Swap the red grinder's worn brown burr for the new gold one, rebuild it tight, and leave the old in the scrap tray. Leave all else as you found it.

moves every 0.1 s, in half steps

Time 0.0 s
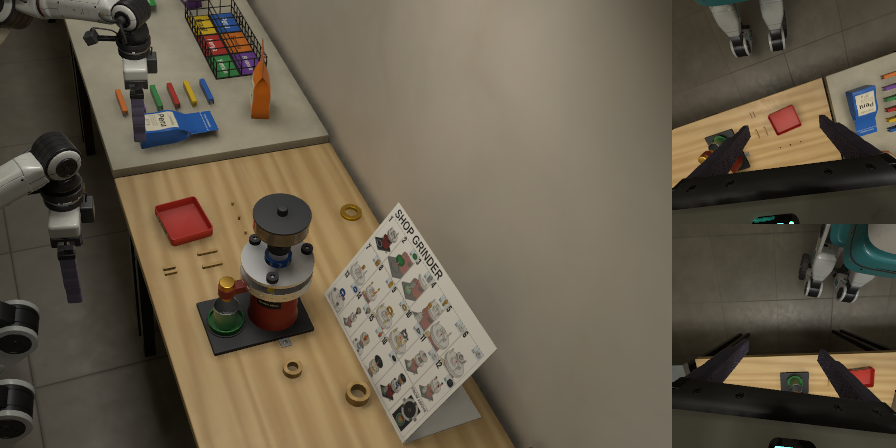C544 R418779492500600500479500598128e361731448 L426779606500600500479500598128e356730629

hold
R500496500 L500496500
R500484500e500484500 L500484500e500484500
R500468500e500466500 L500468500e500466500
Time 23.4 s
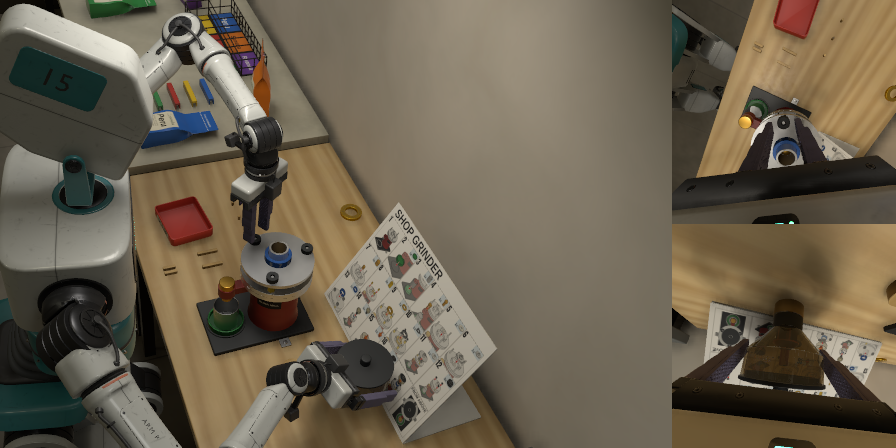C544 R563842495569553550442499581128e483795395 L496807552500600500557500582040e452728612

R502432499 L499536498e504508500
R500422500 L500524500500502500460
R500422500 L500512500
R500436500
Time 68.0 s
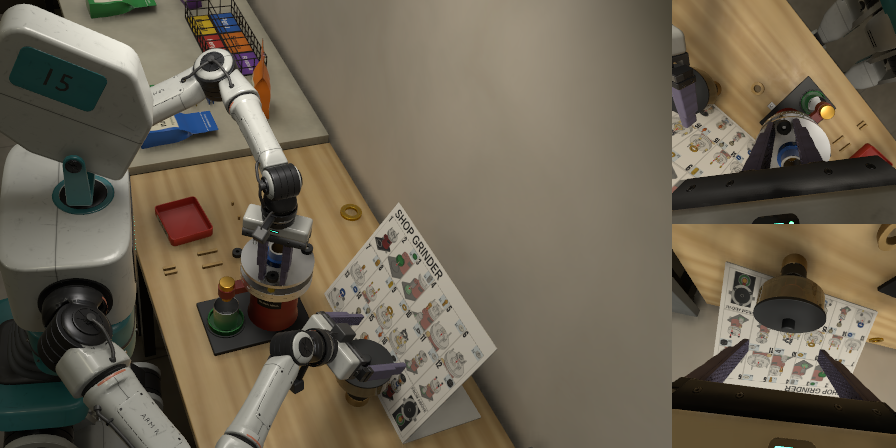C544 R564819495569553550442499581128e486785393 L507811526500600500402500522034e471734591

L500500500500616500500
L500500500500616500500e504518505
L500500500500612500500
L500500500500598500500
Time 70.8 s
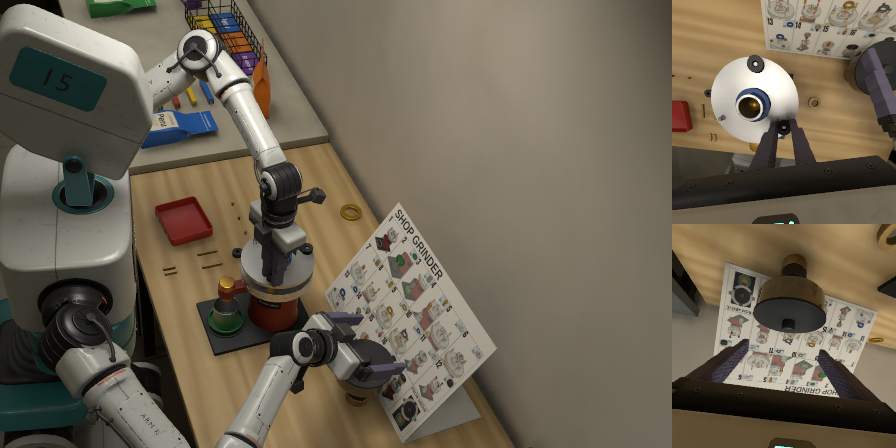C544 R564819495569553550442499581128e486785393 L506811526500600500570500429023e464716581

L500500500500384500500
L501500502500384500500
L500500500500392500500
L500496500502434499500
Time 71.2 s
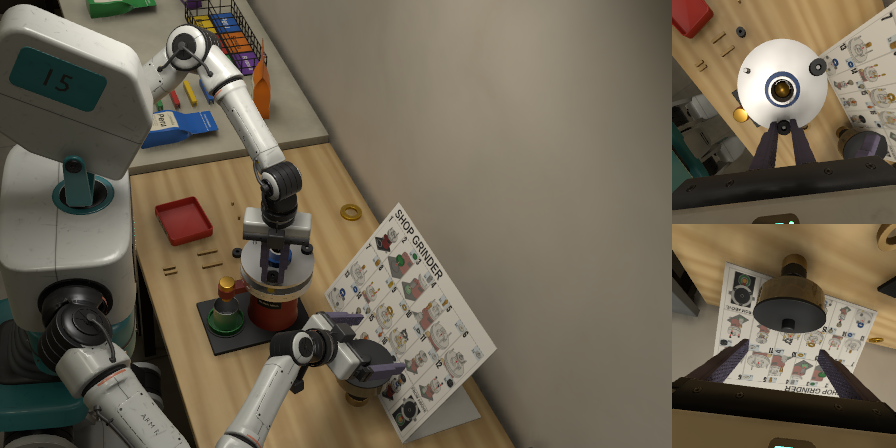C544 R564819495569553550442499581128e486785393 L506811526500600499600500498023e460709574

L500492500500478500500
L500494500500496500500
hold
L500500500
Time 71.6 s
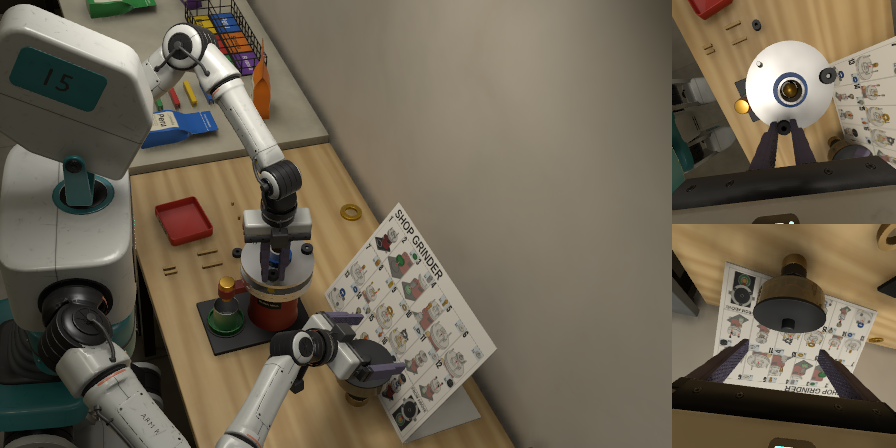C544 R564819495569553550442499581128e486785393 L506810526500600500598500518023e459708573

hold
L500498500
L500480500500504500500
L501458502500508500500
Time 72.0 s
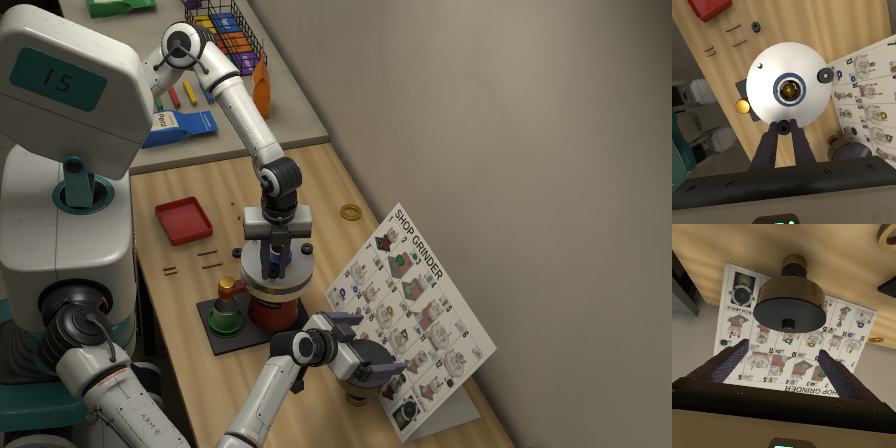C544 R564819495569553550442499581128e486785393 L507807526501600500599499516023e459708574

L501446515500522500500
L499448534501536502500
L497460559501546502500
L498476583500554500500
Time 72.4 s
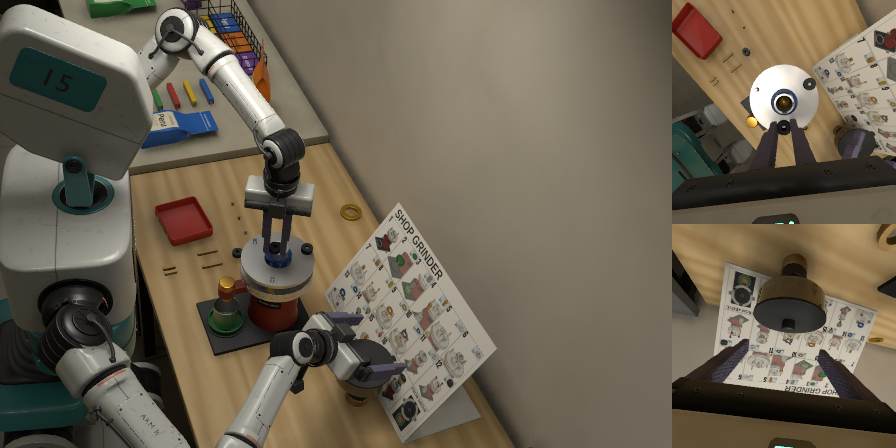C544 R564819495569553550442499581128e486785393 L506797536500600500599500486023e455706582

L498492597500560500500
L496506602501562502500
L495518600501562502500
L497526599500562500500e477550582
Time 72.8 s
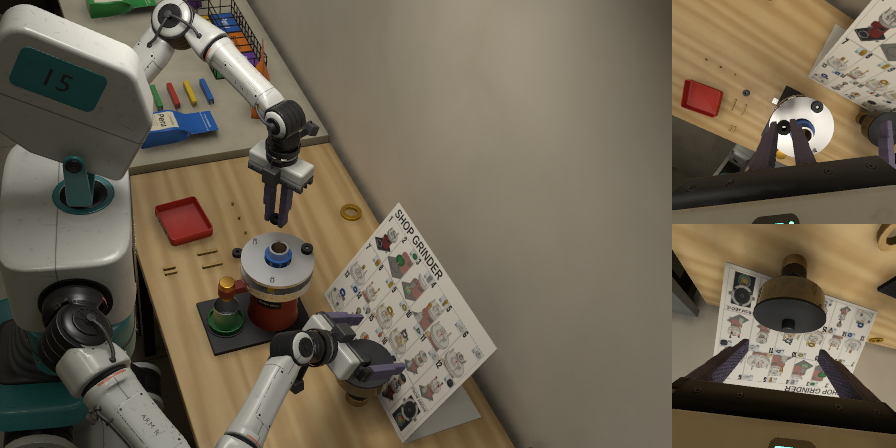C544 R564819495569553550442499581128e486785393 L506799558500600499582500443023e449713601

L498536597502564499500e478556575
L498548592502564499500
L498560583502562499500
L498568574502562499500e485566552
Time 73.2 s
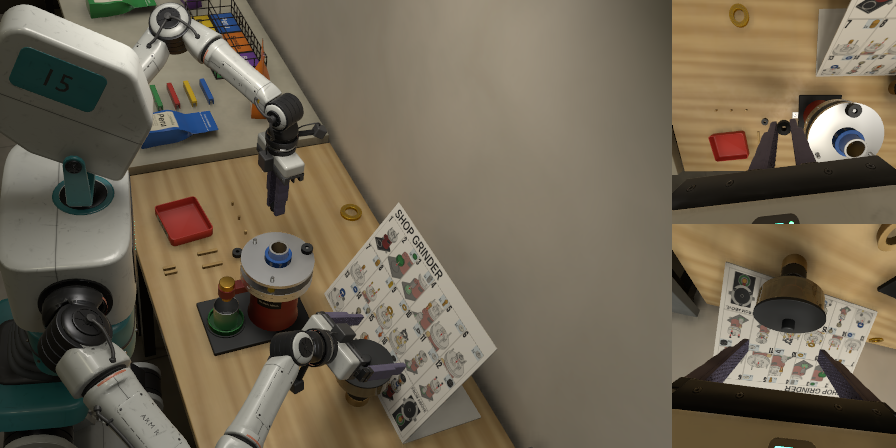C544 R563819495569553550442499581128e486785393 L505810577500600500546500411023e444725616

L498578565500564500500
L499588554500564500500
L500592542502562499500
L500596533502562499500
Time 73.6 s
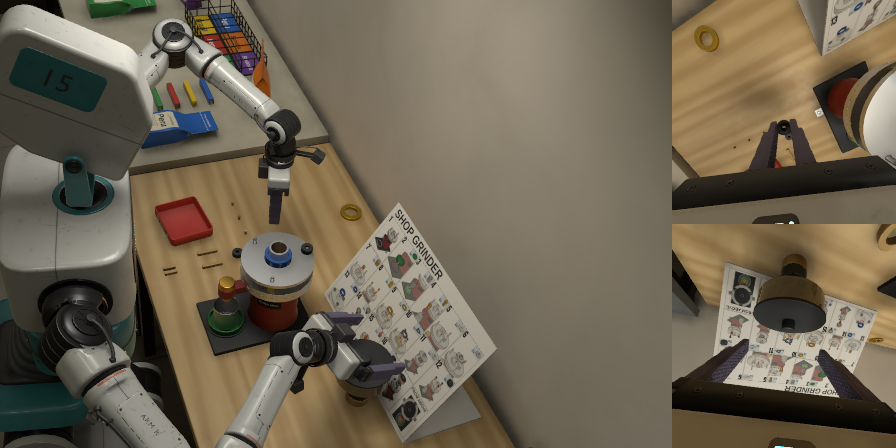C544 R564819495569553550442499581128e486785393 L505830589499600500499500400023e443739624

L499598525499562498500e505562515
L499600516499562498500
L500596509499558498500
L500588504500550500500
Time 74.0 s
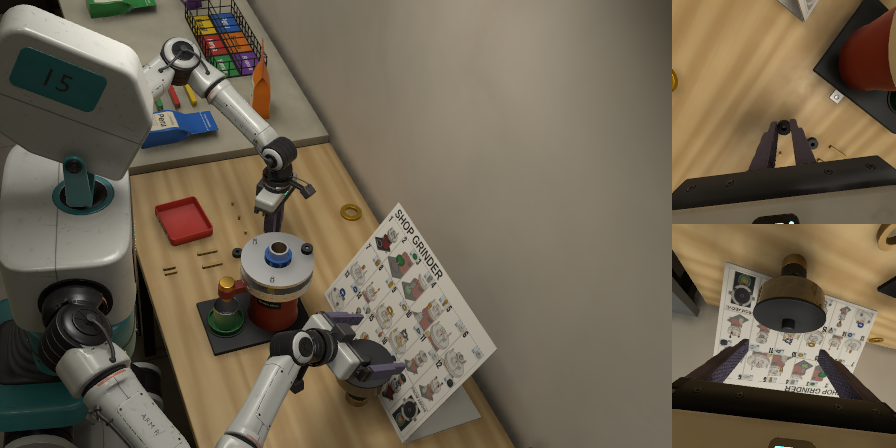C544 R564819495569553550442499581128e486785393 L505852592500600500455499410023e445751626

L501566502500530500500
L500540500499510498517
L500518500
L500506500
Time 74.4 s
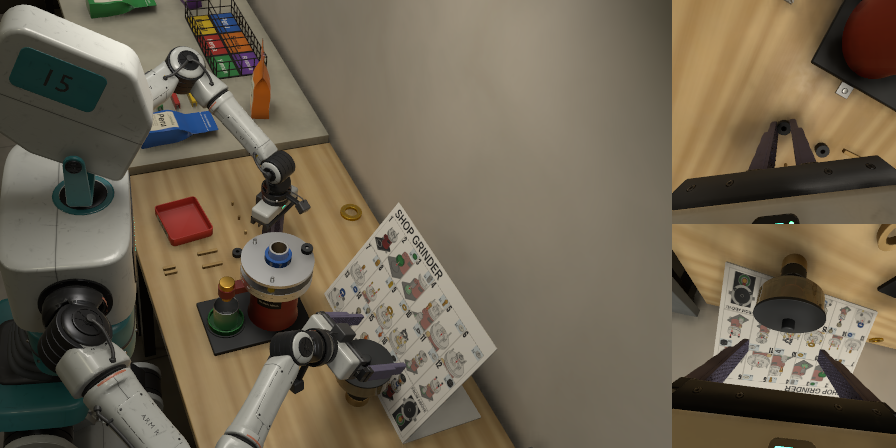C544 R563819495569553550442499581128e486785393 L505860592500600500448500415029e447756625

hold
hold
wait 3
L500476500
L500452500500508500500
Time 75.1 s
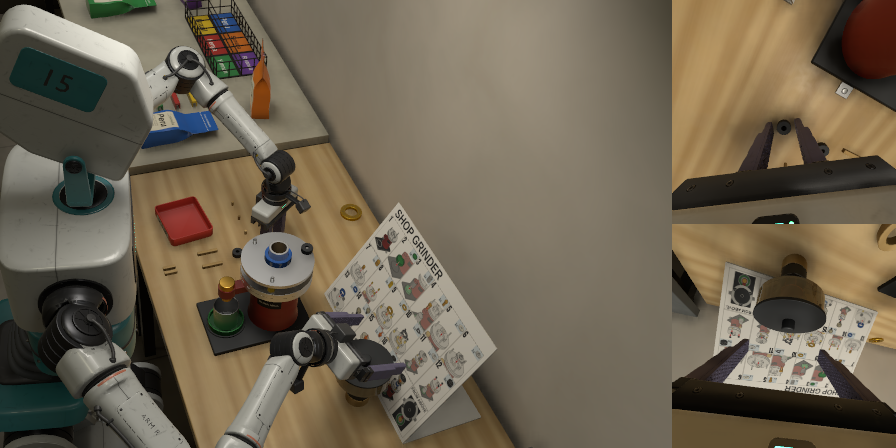C544 R564819495569553550442499581128e486785393 L505858592500600500448500415040e447755625

L501428497500542500500
L501410497501580502500e484458503
L503400492501600502500
L505398487500606500500
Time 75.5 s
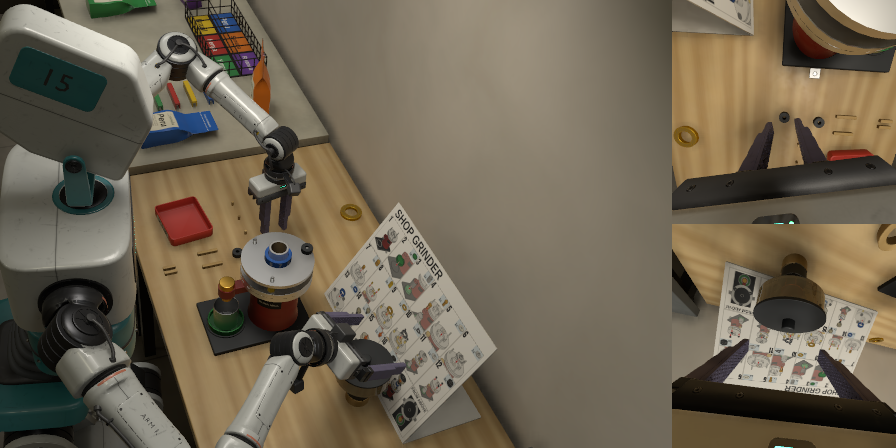C544 R564819495569553550442499581128e486785393 L505839591500600500412500452040e443748626

L510400480500608500500
L513402472501608502500
L518408458501608502500e522464476
L524416448500608500500e530466470
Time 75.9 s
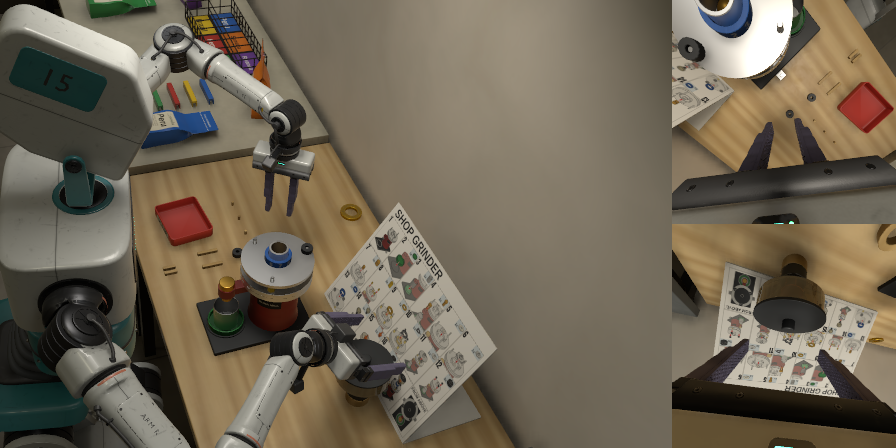C544 R564819495569553550442499581128e486785393 L508817585500600500405500532040e444741624

L529430435500606500500e543474461
L534444424500606500500e553480452
L539462415500608500500e561486442
L541478409500606500500
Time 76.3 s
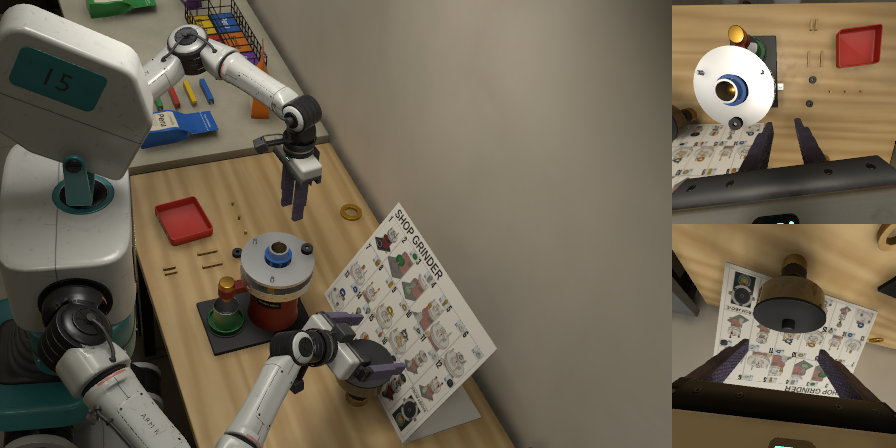C544 R564819495569553550442499581128e486785393 L515804568500600500459500591040e455736614

L539492410500602500500
L536502418500594500500
L528506438500572500500
L518504460499546498500
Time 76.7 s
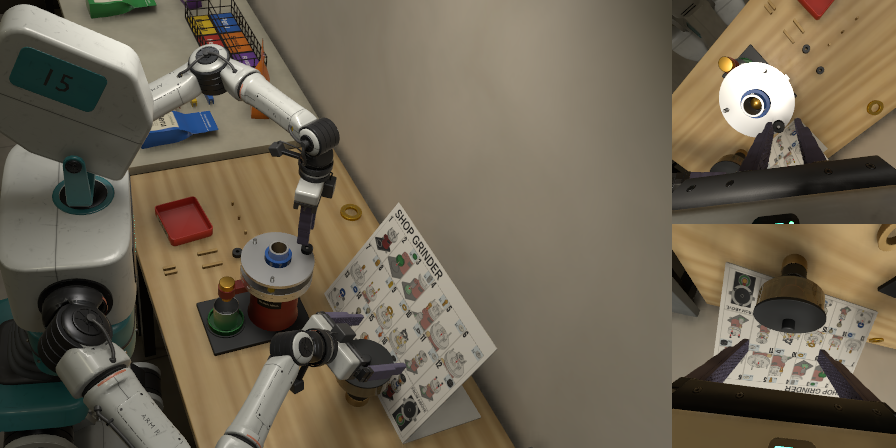C544 R564819495569553550442499581128e486785393 L522804552499600500521500598040e467738600

L509502482499522498500
hold
L502502499
hold
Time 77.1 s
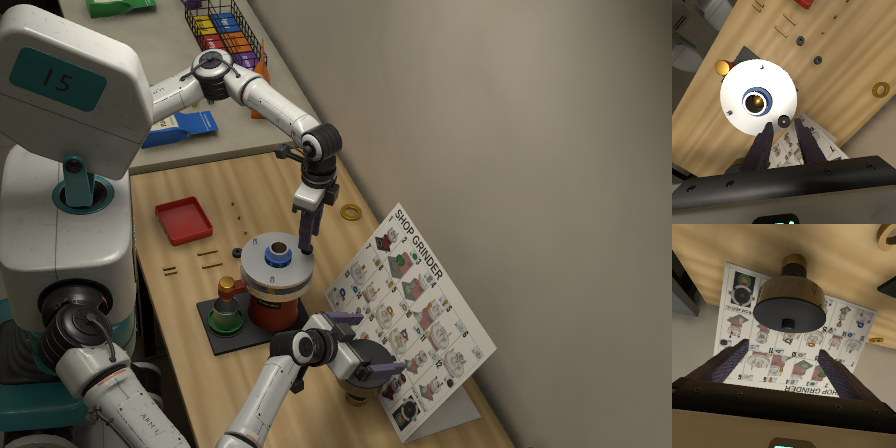C544 R564819495569553550442499581128e486785393 L524804548500600500535500594040e468739598

L500500500500500500500
hold
hold
L499516503500510500500
L499532503500518500500
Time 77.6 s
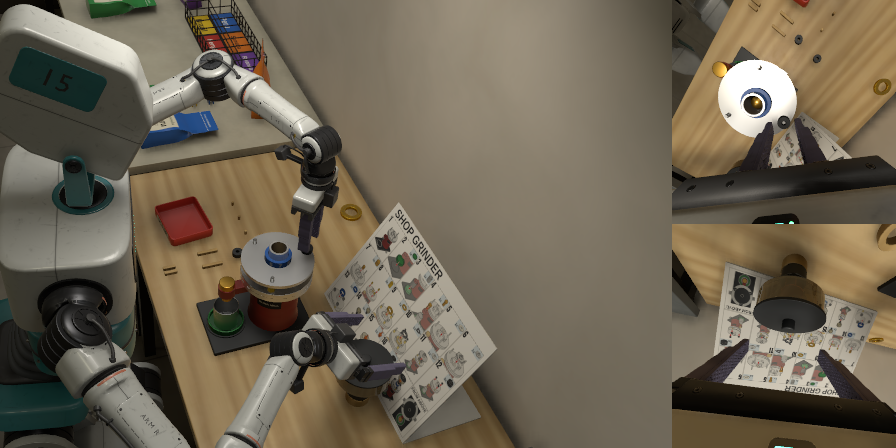C544 R563819495569553550442499581128e486785393 L524806549500600500540500592040e468739599

L498538501500512500500e499512507
L499532498500504500460e501506502
L500518500
L500506500
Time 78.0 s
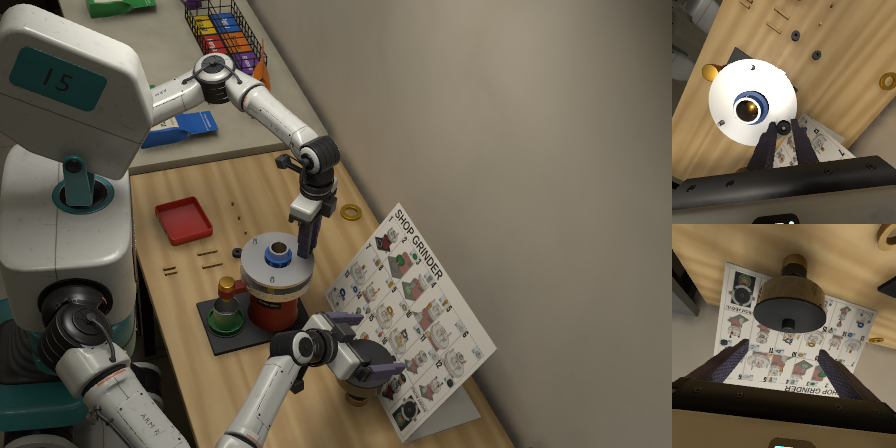C544 R564819495569553550442499581128e486785393 L524812549500600500543500590027e469742599

hold
L500500500500492500500
L500500500500452500500
L500500500500408500500
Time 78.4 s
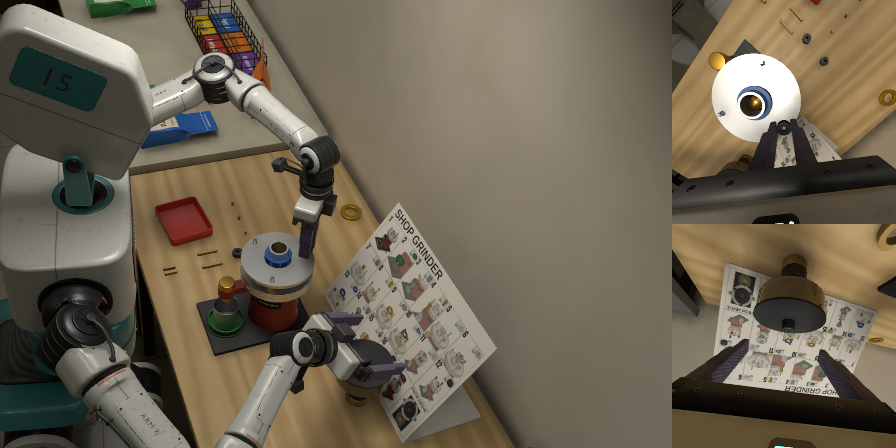C544 R564819495569553550442499581128e486785393 L524812548500600500519500598024e469741599

L501500502500388500500
L501500502500386500500e496482495
L501500502500386500500
L501500502502386499500
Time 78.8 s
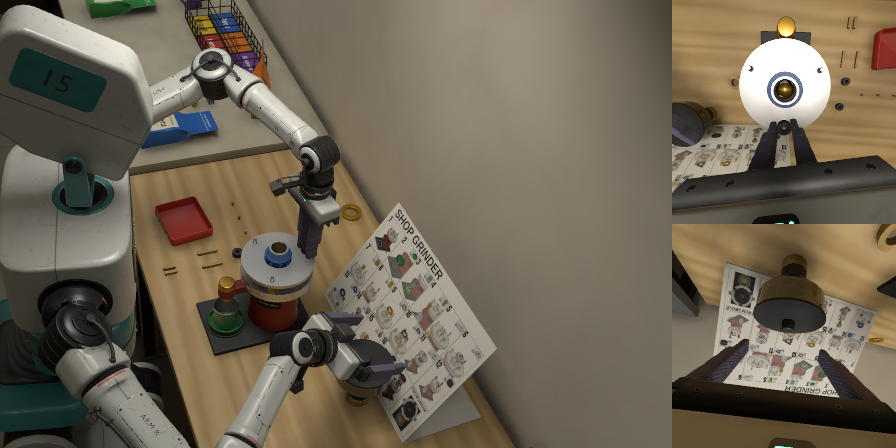C544 R563819495569553550442499581128e486785393 L524812548500600500438500578024e468738598

L501500502502386499500
L501500502500386500500e497480493
L501500502500386500500
L501500502502386499500
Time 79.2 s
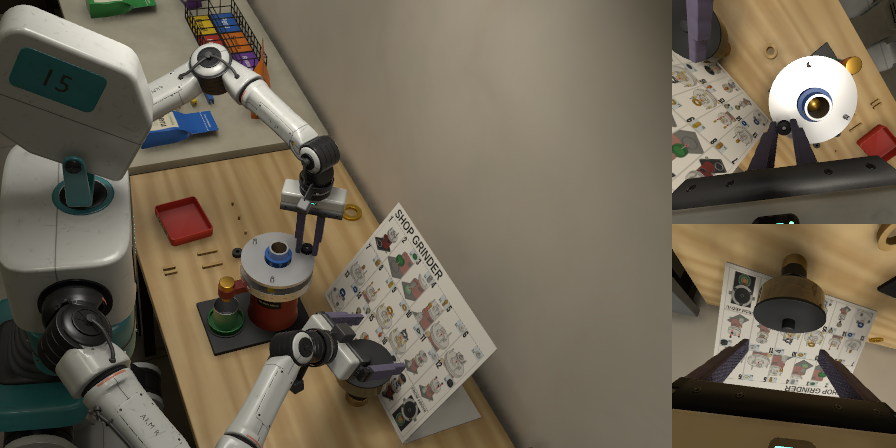C544 R563819495569553550442499581128e486785393 L524812548500600500401500513024e467734597

L501500502500386500500
L501500502500386500500e496478491
L499500503500386500500
L499500503500386500500
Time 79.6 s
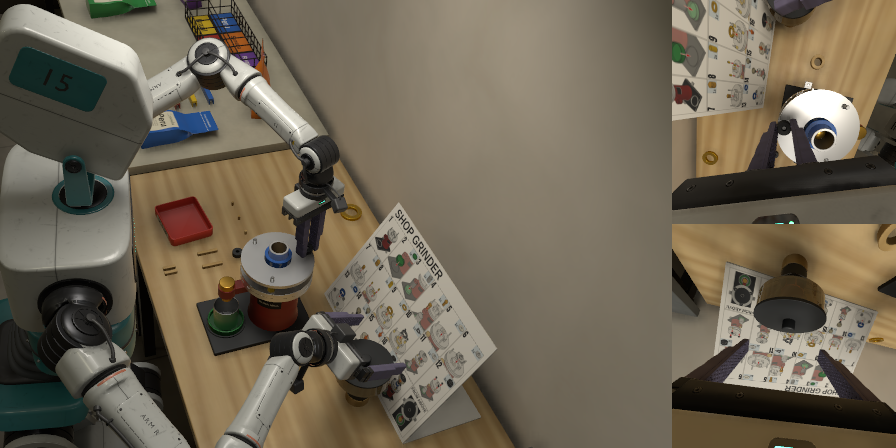C544 R564819495569553550442499581128e486785393 L524812548500600500434500425024e467730595

L499500503501386502500
L499500503501386502500e496474482
L498500501500386500500
L498500501500386500500
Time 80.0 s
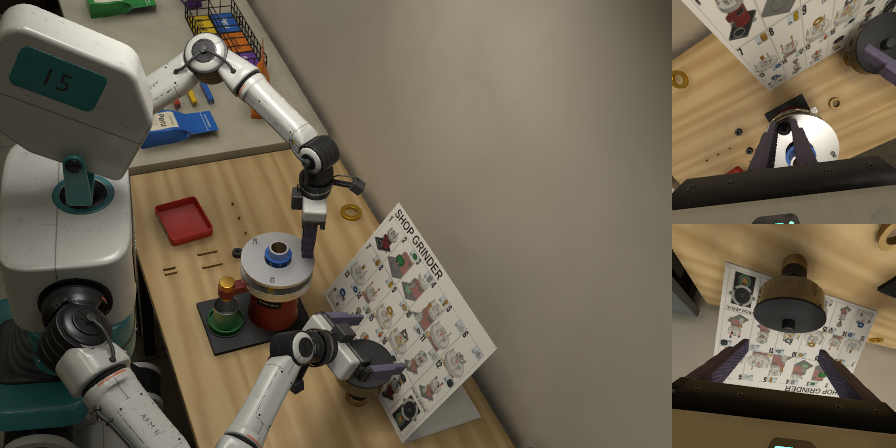C544 R564819495569553550442499581128e486784393 L524812548500600500515500401024e466725592

L498500501500386500500
L498500501500386500500e498492492
L500500500500386500500e499500498
L500500500500386500500e499498498
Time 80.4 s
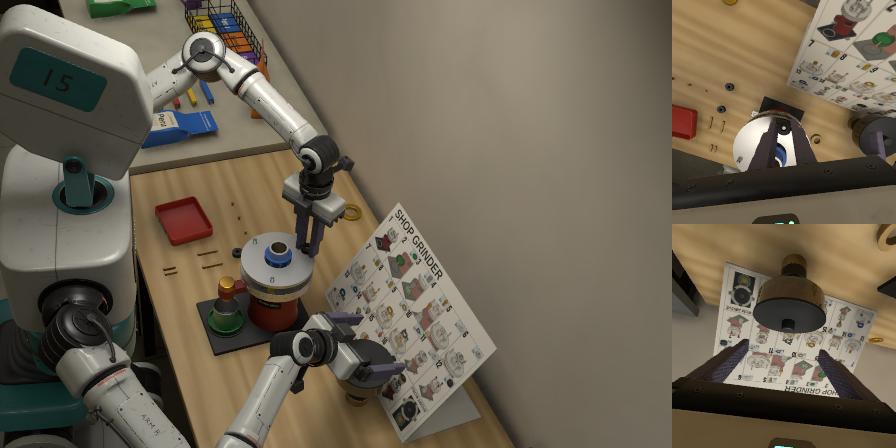C544 R563819495569553550442499581128e486785393 L524812548500600500585500448024e465723590

L500500500500386500500e500500500
L500500500500390500500
L500500500500406500500
L500500500500426500510
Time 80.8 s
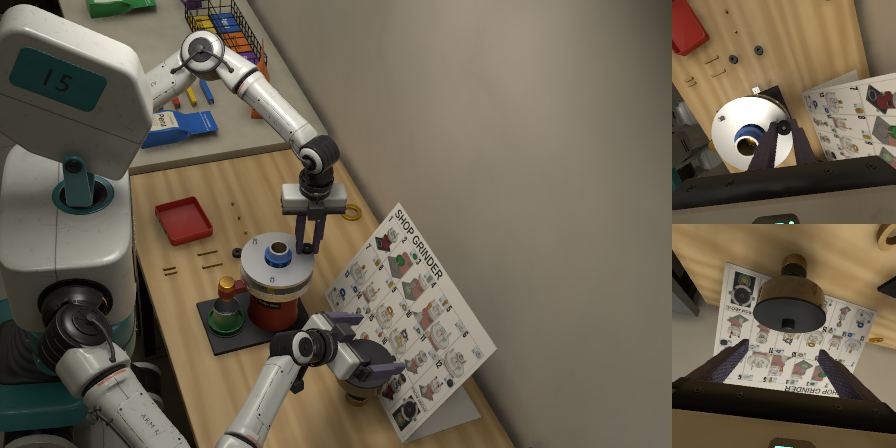C544 R563819495569553550442499581128e486785393 L524812548500600500598500521024e465721589

L500500500500456500500
L500500500500482500500
hold
hold
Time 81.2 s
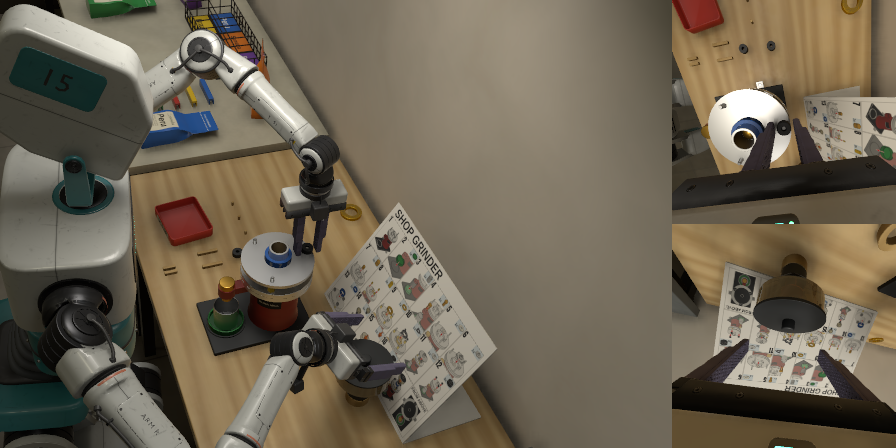C544 R564819495569553550442499581128e486785393 L524812548500600500594500535034e464720587

hold
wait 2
L500500500500550500500
L500500500500598500500
L501500502500614500500
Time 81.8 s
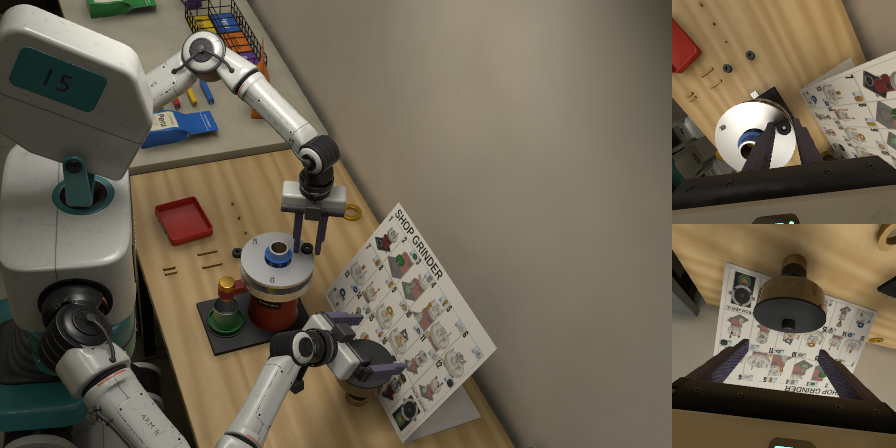C544 R564819495569553550442499581128e486785393 L524812549500600500599500488034e465722590

L500500500500616500500
L500500500500616500500
L500502500500616500500
L500500500500616500500
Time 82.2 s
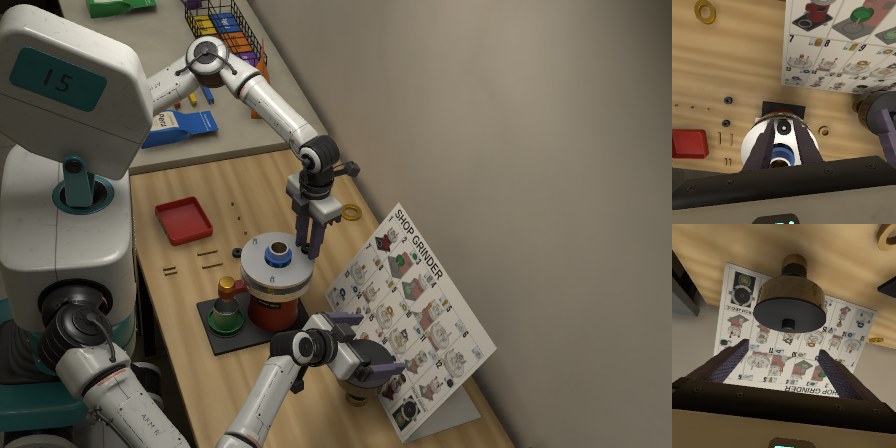C544 R564819495569553550442499581128e486785393 L524812549500600500553500415034e466728594

L500500500500616500500
L500500500500616500500
L500500500500616500500e503516507
L500500500500616500500
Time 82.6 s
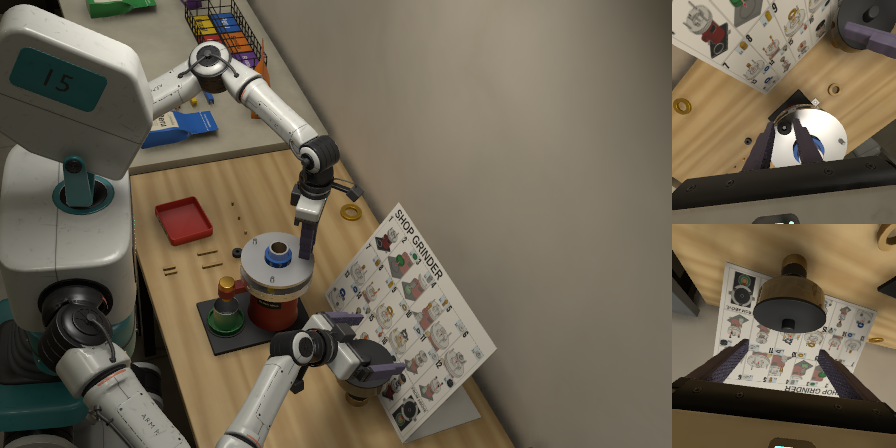C544 R564819495569553550442499581128e486785393 L524812549500600500467500405034e467733597

L500500500500616500500
L498502501500616500500
L500500500500616500500e503514505
L500500500501614502500
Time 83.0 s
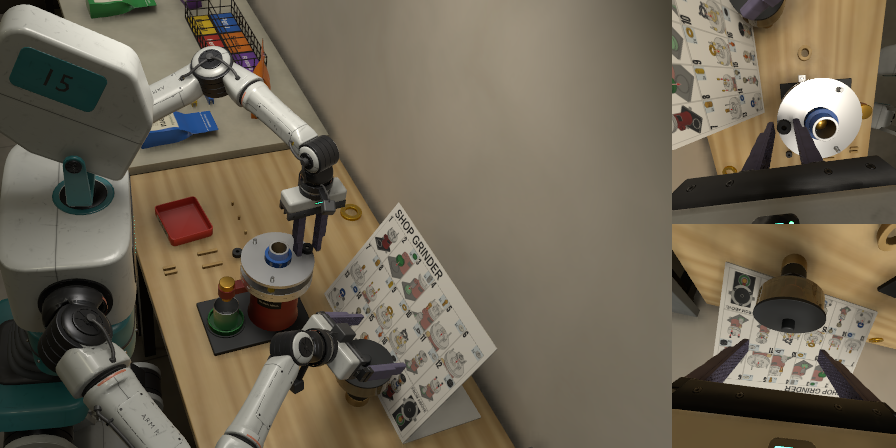C544 R564819495569553550442499581128e486785393 L524812549500600500406500465034e468737598

L500500500500614500500
L500502500500616500500
L500500500500616500500e504510500
L501500497500616500500
